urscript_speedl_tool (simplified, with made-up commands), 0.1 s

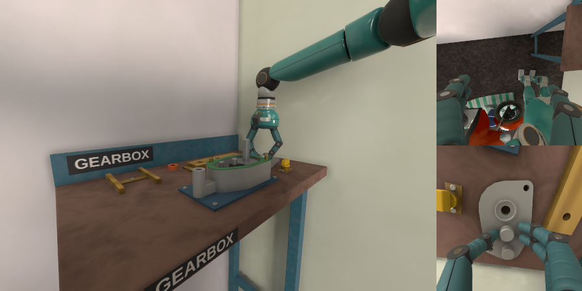R 144 124 563, -3 100 3, -86 -4 52, 31, tips 0 -25 145, 12 23 146, -12 23 147. L -425 -196 -54, 0 100 0, 82 0 57, 126, tips 0 75 145, 12 -74 147, -12 -74 147. Base. Head -34 10. Camera 149, 0 17 99, 100 0 0

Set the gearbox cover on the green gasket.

right: speedl(in_tool([0.000, 0.004, -0.005, 0.00, 0.00, 0.00]), a=5)
right: rq_move(209)
right: set_thumb([0.000, 0.000, 0.000])
right: set_index([0.000, 0.000, 0.000])
right: set_middle([0.000, 0.000, 0.000])
left: speedl(in_tool([0.000, 0.000, 0.000, 0.00, 0.00, 0.00]), a=5)
left: rq_move(0)
left: set_thumb([0.000, 0.000, 0.000])
left: set_index([0.000, 0.000, 0.000])
left: set_middle([0.000, 0.000, 0.000])
set_base([0.000, 0.000, 0.00])
set_head([0.00, 0.00])
